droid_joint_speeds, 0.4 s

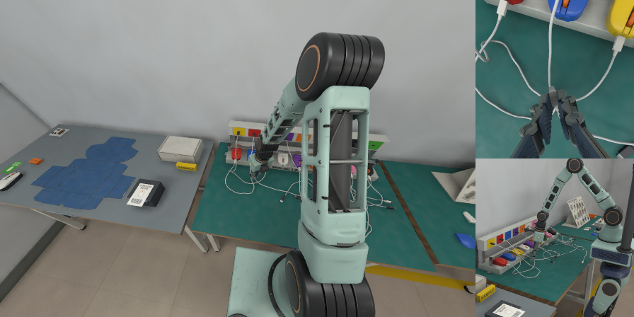R joints -7 39 7 119 -3 13 -16, 475 126 86, 14 10 -98, 53 -85 -1, 11. Torso joints 437. Base. Camera -3 146 770, 64 9 -76, 14 -99 0

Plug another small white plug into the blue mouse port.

[-0.65, 0.19, -0.53, -0.42, 0.39, 0.23, 0.94, 0.96, 0.000, 0.000, 0.000, 0.000]
